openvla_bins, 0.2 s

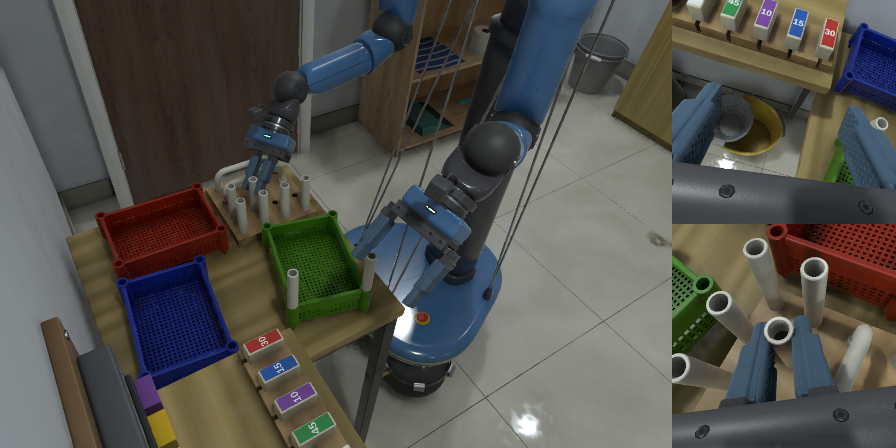R -175 -80 1107, -35 94 -4, -92 -33 23, 18. L 70 70 727, -63 77 9, -63 -58 51, 94. Base. Camera 1582, 6 -69 -72

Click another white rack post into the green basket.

129 118 118 128 128 128 0 128 128 128 128 128 128 255 128 128 128
